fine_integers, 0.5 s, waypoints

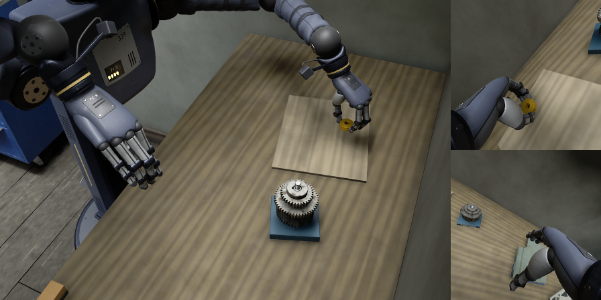R 462 -274 1149, 0 0 -100, 100 0 0, 96, tips 15 -12 123, 21 106 124, 4 106 125, -13 107 122, -28 104 102. L 619 291 875, 0 0 -100, -99 12 0, 27, tips 15 -24 124, 25 -66 125, 7 -66 125, -10 -40 58, -22 -41 52. Base. Camera 917 -568 1683, -45 53 -72, 80 60 -5
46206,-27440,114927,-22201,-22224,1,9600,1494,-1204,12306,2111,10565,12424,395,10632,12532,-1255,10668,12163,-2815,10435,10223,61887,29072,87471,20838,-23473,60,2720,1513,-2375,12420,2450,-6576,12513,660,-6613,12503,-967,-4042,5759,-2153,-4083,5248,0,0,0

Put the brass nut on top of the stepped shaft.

46222,-27477,114904,-22199,-22222,-4,9600,1492,-1200,12307,2112,10562,12425,393,10631,12533,-1256,10666,12164,-2816,10434,10224,62583,19438,93735,23704,-20594,16,1253,1787,-4922,11646,2210,-5352,12131,579,-5485,12039,-1060,-4210,5589,-2152,-4180,5062,8,0,4
